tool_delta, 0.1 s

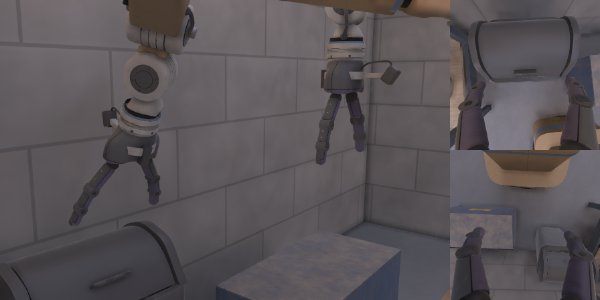R 198 126 746, 0 100 0, -64 0 -77, 126, tips 0 -74 146, 0 74 147. L -175 213 704, -30 91 28, 68 0 73, 126, tips 0 75 146, 0 -75 147. Camera 799, 0 17 99, 100 0 0

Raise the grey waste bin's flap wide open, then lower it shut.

done
